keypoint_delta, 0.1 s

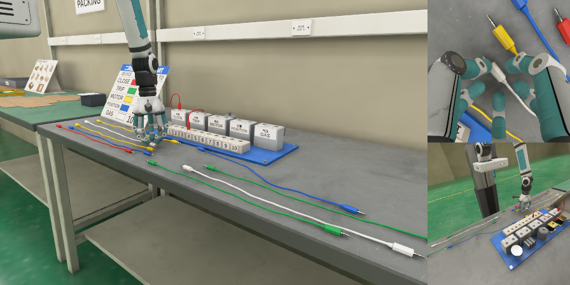R -213 274 940, 6 100 -7, -74 9 66, 38, tips 0 -27 147, 26 -9 147, 16 22 147, -16 22 146, -26 -8 147. Camera 302, 0 29 96, 100 -2 0

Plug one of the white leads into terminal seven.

R499512500498500503505499497t500501500i500500500m500499500r500500500l500500500
